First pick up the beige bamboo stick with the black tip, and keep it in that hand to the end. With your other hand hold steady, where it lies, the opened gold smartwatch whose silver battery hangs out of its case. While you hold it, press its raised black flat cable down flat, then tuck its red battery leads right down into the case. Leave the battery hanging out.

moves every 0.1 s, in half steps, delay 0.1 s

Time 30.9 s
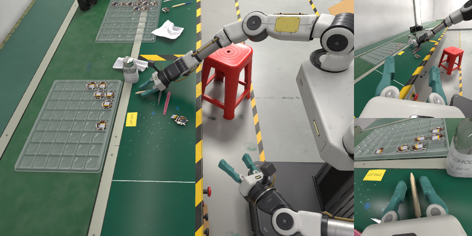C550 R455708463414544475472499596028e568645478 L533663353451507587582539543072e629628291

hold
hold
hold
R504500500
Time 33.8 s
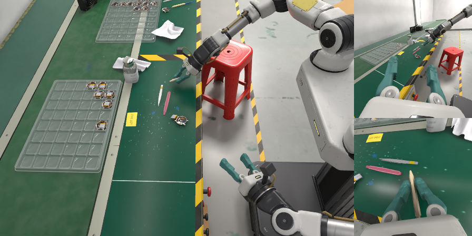C550 R494705476429567478470500595008e595630507 L533663353451507587582539543060e628628290

R547520517511500461500
R527516508513498459500
R514512503513498459500
R506506500513500461500
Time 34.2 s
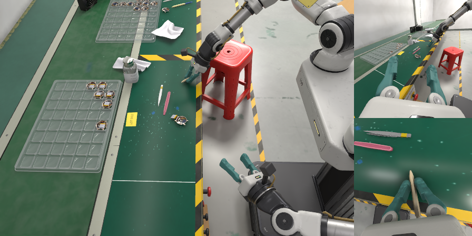C550 R504709480448584483470500595008e593620505 L533663353451507587582538543060e628628290

R504502500513500461500 L502500502
R504500500513500461500 L497504510500498498500
R504500500513500461500 L490510523498494494500
R504502502513500461500 L483516537497490488500
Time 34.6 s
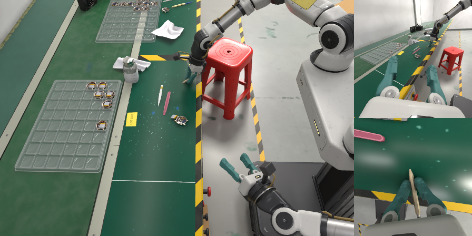C550 R505710480472596491470501595008e586621500 L532663353450507587582538544060e628628290

R504500502513500461500 L479520548497486486500
R504500502513500461500 L476524554497486484500
R504500500513500461500 L476526554495486484500
R504500502513500461500 L476526556495484484500
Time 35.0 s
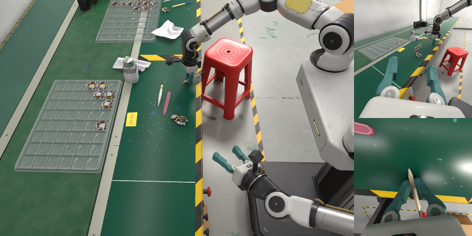C550 R506711480499600499469501595007e577624492 L528668362445514582581532549060e623630290

R504500502513500461500 L476526556495484484500
R504500502513500461500 L476524556495484484500
R504496500513500463500 L476524554495484482500
R502476496508500473500 L476526554495484482500
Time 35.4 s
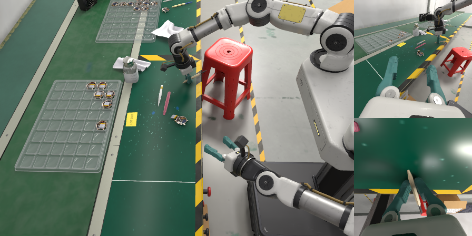C550 R506710481525597507470501595007e567632480 L523673373439522576579525556060e614635291

R499456490501500488500 L476526556495484484500
R493454480490502507500 L476524556495484484500
R488466471479504520500 L478524556497484484500
R483476465474506528500 L476524554497484484500
